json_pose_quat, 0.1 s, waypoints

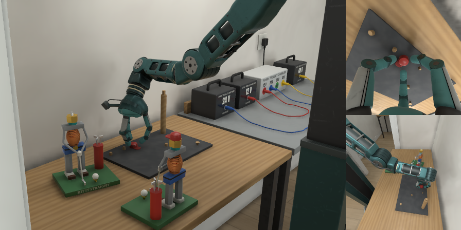R 554 9 40, 0 0 -100, 17 -99 0, 38, tips 0 -27 153, 24 14 153, -24 14 153. Camera -384 936 606, 60 -72 -34, -77 -64 2
{"arm": {"position": [0.554, 0.009, 0.040], "rotation": [0.002, -0.997, -0.084, 0.000], "gripper": 0.038, "thumb": [0.000, -0.027, 0.153], "index": [0.024, 0.014, 0.153], "middle": [-0.024, 0.014, 0.153]}}

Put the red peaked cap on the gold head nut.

{"arm": {"position": [0.554, 0.009, 0.029], "rotation": [0.002, -0.997, -0.083, -0.002], "gripper": 0.028, "thumb": [0.000, -0.021, 0.153], "index": [0.019, 0.011, 0.153], "middle": [-0.019, 0.011, 0.153]}}
